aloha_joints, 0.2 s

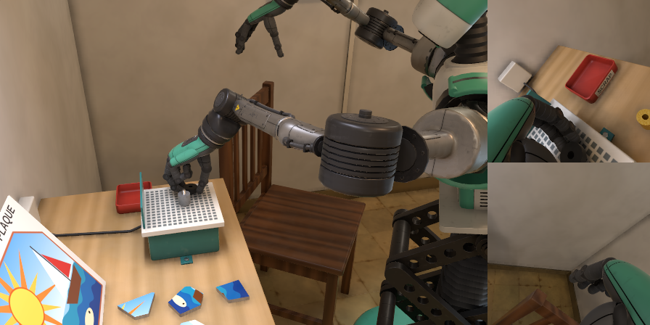R joints 110 41 -65 97 -110 97 -131, 572 -148 296, 0 0 -100, 100 0 0, 96, tips 15 -12 123, 21 106 124, 4 106 125, -13 107 122, -28 104 102. L joints 125 60 -116 108 66 -62 64, 584 261 98, 0 0 -100, -99 -17 0, 23, tips 15 -27 124, 24 -66 125, 5 -65 124, -10 -43 56, -22 -42 51. Torso joints 188. Camera 177 990 593, 32 -82 -47, -93 -36 -1
[2.181, 1.055, -2.028, 1.879, 1.156, -1.085, 1.124, 0.24, 0.015, -0.027, 0.124, 0.024, -0.066, 0.125, 0.005, -0.065, 0.124, -0.010, -0.043, 0.056, -0.022, -0.042, 0.051, 1.913, 0.721, -1.141, 1.687, -1.928, 1.691, -2.278, 1.00, 0.015, -0.012, 0.123, 0.021, 0.106, 0.124, 0.004, 0.106, 0.125, -0.013, 0.107, 0.122, -0.028, 0.104, 0.102, 0.188]

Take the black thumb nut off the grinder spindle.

[2.181, 1.055, -2.028, 1.879, 1.156, -1.086, 1.125, 0.27, 0.015, -0.026, 0.124, 0.024, -0.068, 0.125, 0.005, -0.067, 0.124, -0.010, -0.043, 0.056, -0.021, -0.041, 0.051, 1.913, 0.721, -1.141, 1.687, -1.928, 1.691, -2.278, 1.00, 0.015, -0.012, 0.123, 0.021, 0.106, 0.124, 0.004, 0.106, 0.125, -0.013, 0.107, 0.122, -0.028, 0.104, 0.102, 0.188]
